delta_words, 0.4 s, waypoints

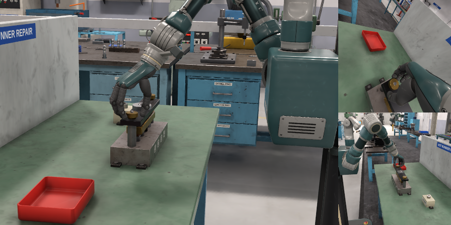R -89 308 1223, 1 100 -1, -90 1 -44, 39, tips 15 20 124, 21 73 125, 4 73 125, -12 74 122, -28 76 109. Base. Camera 450, 1 24 97, 100 -2 0

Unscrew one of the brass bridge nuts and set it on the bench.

R left 2 down 1 cw 39 open 1t500500500m500500500r500500500l500500500 B500500500
